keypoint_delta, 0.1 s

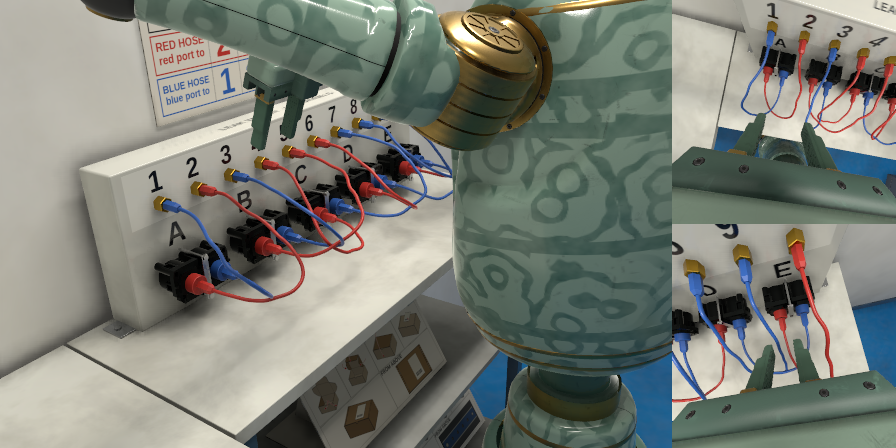R 204 353 1361, -38 87 30, 60 -1 80, 27. L -101 232 865, -30 93 23, 61 0 79, 50. Base. Camera 554, -3 40 92, 100 6 0

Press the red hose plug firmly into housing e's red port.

R518450490504503497504503497 L500500500 B500500500
